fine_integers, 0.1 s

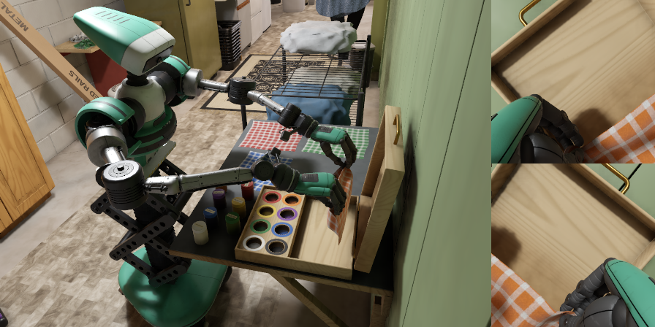R 739 -261 200, 46 11 -88, 87 14 47, 0, tips 15 37 126, 21 50 126, 4 50 127, -13 47 122, -27 49 109. L 747 -69 199, 45 -12 -88, -87 17 -47, 1, tips 14 -41 122, 21 -57 125, 5 -58 125, -12 -53 122, -27 -55 109. Base. Camera 777 -1036 837, -28 79 -55, 96 28 -8
73925,-26112,19952,17966,21393,5697,0,1517,3673,12566,2147,5043,12554,377,5010,12657,-1295,4661,12187,-2714,4925,10947,74747,-6928,19896,-17713,21664,-5622,126,1439,-4120,12245,2079,-5695,12465,450,-5796,12471,-1240,-5335,12172,-2748,-5511,10920,0,0,0

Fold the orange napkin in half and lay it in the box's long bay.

73919,-26082,19960,17968,21394,5685,0,1618,5183,12089,2034,4205,12219,425,4528,12426,-1295,4655,12187,-2706,4922,10947,74782,-6939,19846,-17709,21659,-5640,0,1545,-4570,12097,2047,-5426,12374,456,-5644,12407,-1241,-5329,12174,-2743,-5507,10921,8,0,-1
